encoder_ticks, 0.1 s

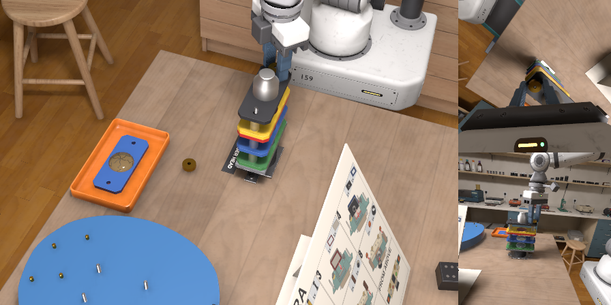R joints 7 5 104 0 72 -143, 456 -51 194, 1 0 -100, 69 72 0, 33. Torso joints 400. Camera 1325 142 1011, -61 -19 -76, -32 95 2
2125,2110,3228,2046,2870,420,33,400

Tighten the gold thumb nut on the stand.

2125,2111,3226,2047,2874,352,0,400
